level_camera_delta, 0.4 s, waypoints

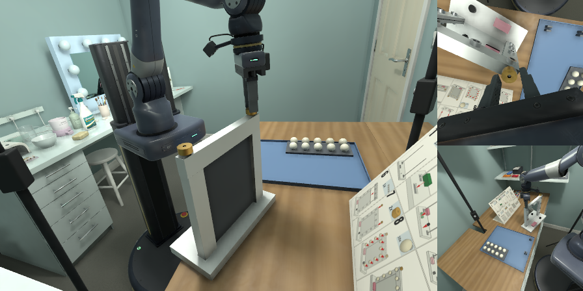R 61 153 536, 0 100 -1, -9 1 100, 35. Base. Camera 454, -5 43 90, 99 12 0

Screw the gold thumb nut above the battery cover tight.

R500500500500395500500 B500500500
